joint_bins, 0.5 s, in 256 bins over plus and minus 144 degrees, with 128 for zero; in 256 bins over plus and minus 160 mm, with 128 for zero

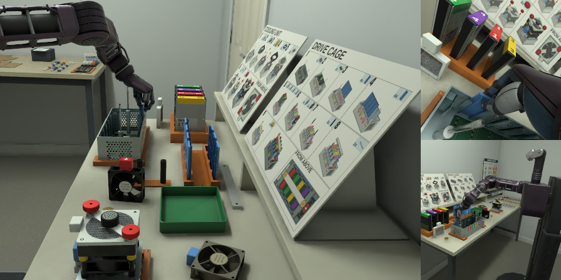R joints 98 -2 -118 77 65 -76 116, 570 66 109, 4 3 -100, 88 -47 2, 0, tips 13 32 105, 20 44 106, 5 46 105, -8 35 48, -18 35 44. Torso joints 650. Base. Camera 244 -1042 458, 43 82 -37, 89 -44 6

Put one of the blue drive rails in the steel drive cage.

128 128 128 128 128 128 128 60 127 118 129 128 138 129 128 136 129 128 128 130 127 127 130 128 128 128 128
